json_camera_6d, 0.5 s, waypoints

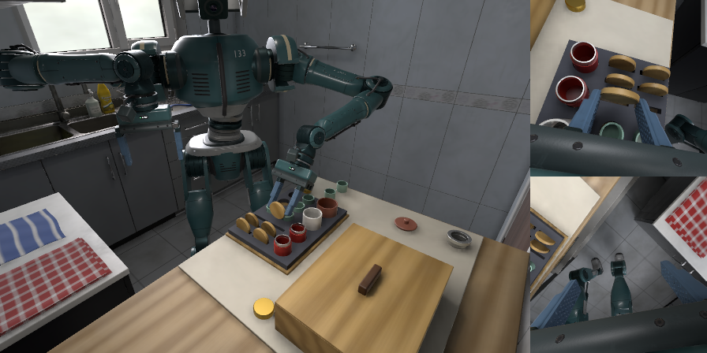R -269 -48 699, 2 88 48, -97 13 -18, 110. L 41 83 770, -40 92 -3, -76 -32 57, 48. Base. Camera 534, -3 -88 -48
{"right": {"position": [-0.269, -0.048, 0.699], "rotation": [0.222, 0.464, -0.858, -0.975, 0.126, -0.184], "gripper": 0.110}, "left": {"position": [0.041, 0.083, 0.770], "rotation": [-0.511, -0.247, -0.823, -0.761, -0.315, 0.567], "gripper": 0.048}, "base": [0.000, 0.000, 0.000]}

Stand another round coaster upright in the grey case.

{"right": {"position": [-0.269, -0.048, 0.699], "rotation": [0.230, 0.463, -0.856, -0.973, 0.133, -0.189], "gripper": 0.110}, "left": {"position": [0.039, 0.101, 0.777], "rotation": [-0.527, -0.276, -0.804, -0.745, -0.305, 0.593], "gripper": 0.043}, "base": [0.000, 0.000, 0.000]}
